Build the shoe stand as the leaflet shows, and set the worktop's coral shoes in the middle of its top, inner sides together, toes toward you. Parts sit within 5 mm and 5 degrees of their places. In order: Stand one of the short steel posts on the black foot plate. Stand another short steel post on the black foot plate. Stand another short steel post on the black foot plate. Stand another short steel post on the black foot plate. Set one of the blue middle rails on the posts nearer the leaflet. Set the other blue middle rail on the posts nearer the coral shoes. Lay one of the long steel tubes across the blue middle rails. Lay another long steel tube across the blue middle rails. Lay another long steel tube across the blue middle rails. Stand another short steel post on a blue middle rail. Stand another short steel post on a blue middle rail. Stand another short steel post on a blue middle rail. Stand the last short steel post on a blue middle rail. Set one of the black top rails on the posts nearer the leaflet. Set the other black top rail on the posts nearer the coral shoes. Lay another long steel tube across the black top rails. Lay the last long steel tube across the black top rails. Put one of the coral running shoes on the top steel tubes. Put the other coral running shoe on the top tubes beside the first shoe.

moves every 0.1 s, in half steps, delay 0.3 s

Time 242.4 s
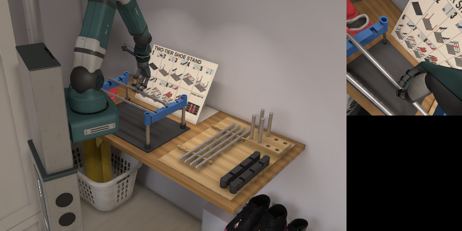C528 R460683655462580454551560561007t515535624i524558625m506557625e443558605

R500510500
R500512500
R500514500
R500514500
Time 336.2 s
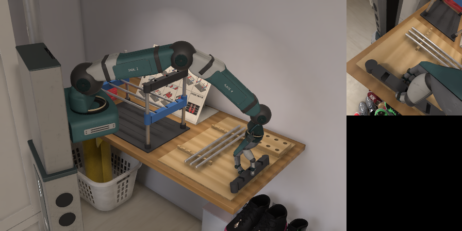C528 R574719551530586458436551557021t516530623i524565625m507566625e508608563

R500448500
R500428500
R498412500
R500402500
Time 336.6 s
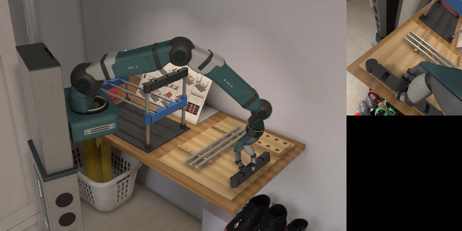C528 R574712551530586458436551557021t516530623i524565625m507566625e507605563

R500400500
R500400500
R500400500
R500398500
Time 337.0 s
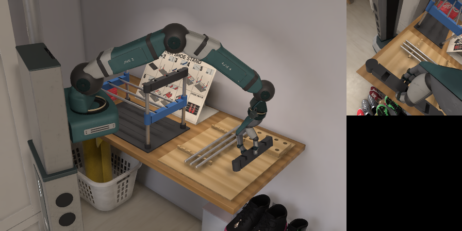C528 R574693551530586458436551557021t516530623i524565625m507566625e502594563

R500398500
R500400500
R500400502
R496400506
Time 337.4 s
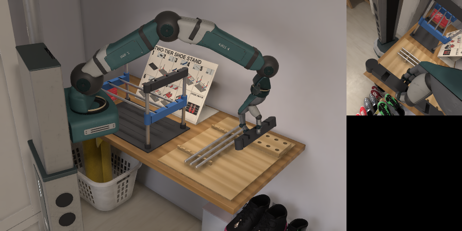C528 R574671551530586458436551557021t516530623i524565625m507566625e496584564

R487402511500502500500
R467416528498506502500
R447432547498508502500
R431458563496508500500
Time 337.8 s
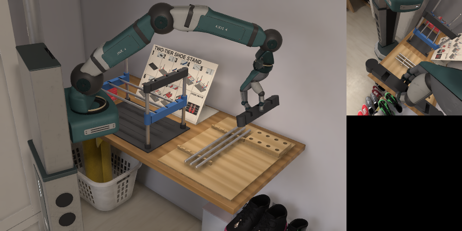C528 R573649552530586458436551557021t516530623i524565625m507566625e491578564

R422482570496508500500
R420496570496508500500
R418500570496508500500
R418500568496508500500
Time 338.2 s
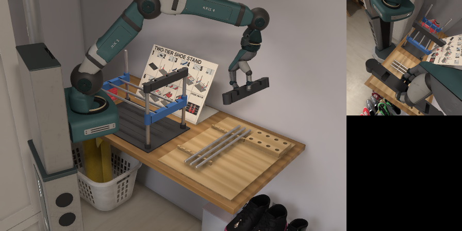C528 R561636563528585454439552560021t516530623i524565625m507566625e481567568

R418500568496506500500
R418502568496504500500
R418502568
R421500566496500500500
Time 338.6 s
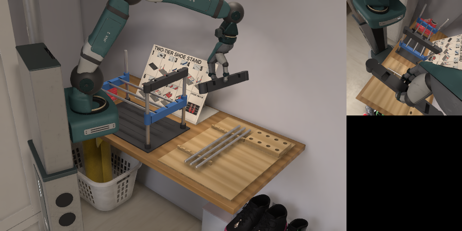C528 R543636579525583450443554562021t516530623i524565625m507566625e465557574

R421500566496500498500
R420502568
R418502568496498498500
R419502566498494498500
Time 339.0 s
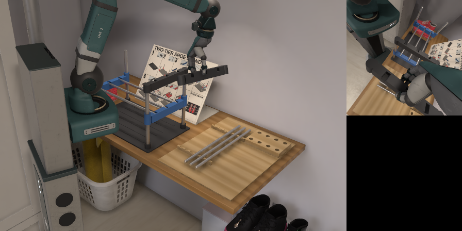C528 R525636594526581448444556561021t516530623i524565625m507566625e452552576

R421500566498494498500
R421500566498492498500
R423502566498492498500
R423502566498492498500
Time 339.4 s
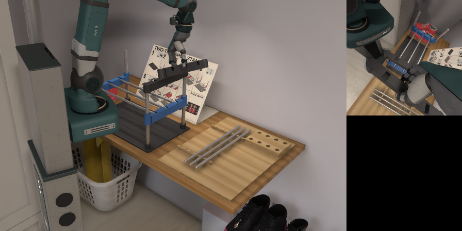C528 R507636610529580447444559558021t516530623i524565625m507566625e441549577

R423500566498490498500
R423500566498490498500
R423502566498492498500
R422502568498492498500
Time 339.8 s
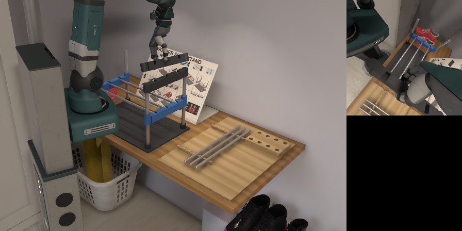C528 R488636626534578448442561554021t516530623i524565625m507566625e435549577

R424502570500492496500
R424502570500492496500
R422502568500494496500
R422500570
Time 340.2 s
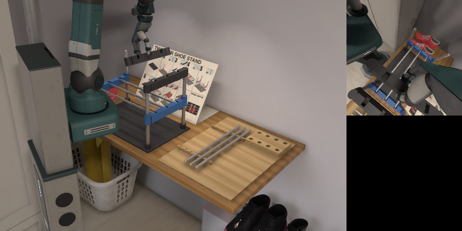C528 R470636641539577449439563549021t516530623i524565625m507566625e433549580

R422500570500498496500
R422502572
R422502572502500496500t501515496i498489497
R422502572502502496500
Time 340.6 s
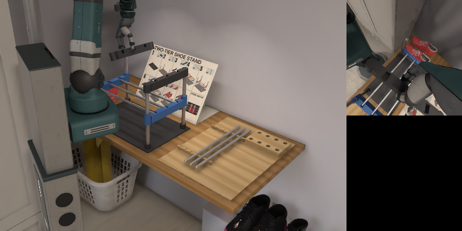C528 R453636656542576450439565546021t516530623i524565625m507566625e432550588

R422502572502504498500
R422504572502506498500
R426508568502506498500
R443526553502506498500
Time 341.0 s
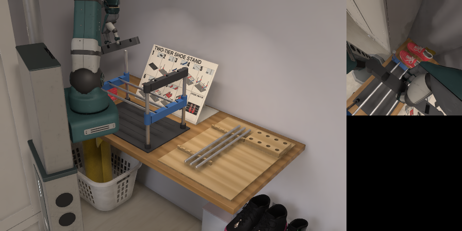C528 R435636672544575450441566547021t515529623i523565625m507566625e428554599

R462542536
R483546519
R496538506
R500522500
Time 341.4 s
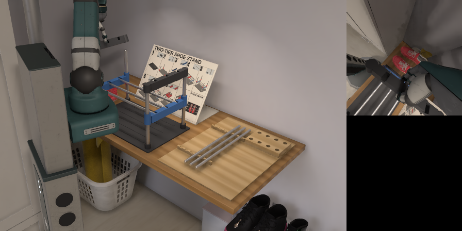C528 R421640684543574449444567550021t515529624i523565625m507565625e423560612

hold
hold
hold
hold
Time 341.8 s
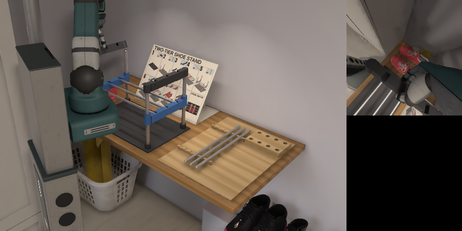C528 R419646686543574449444566550021t515529624i523565625m507565625e422563616

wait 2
R500500498504500500500
R500502496506500500500
R500504496506500500500
R500506500
R502508500500500500500
